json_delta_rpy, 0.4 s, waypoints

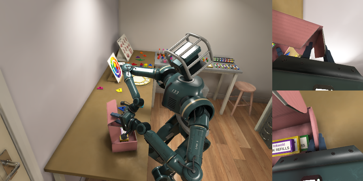R 421 -97 39, 58 -4 -82, -7 -100 0, 9. L 493 71 236, 66 -74 -16, 22 -1 98, 34. Base. Camera 581 869 916, -22 -82 -52, -97 23 5

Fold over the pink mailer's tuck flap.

{"right": {"position": {"x": 0.1, "y": -0.1, "z": 1.0}, "rotation": {"roll": 0.1, "pitch": -0.1, "yaw": 0.0}, "grip": 0.29}, "left": {"position": {"x": 0.6, "y": -39.0, "z": 15.7}, "rotation": {"roll": 7.4, "pitch": 24.9, "yaw": 8.8}, "grip": 0.84}, "base": {"forward": -0.1, "left": 0.3, "turn_left": 0.0}}
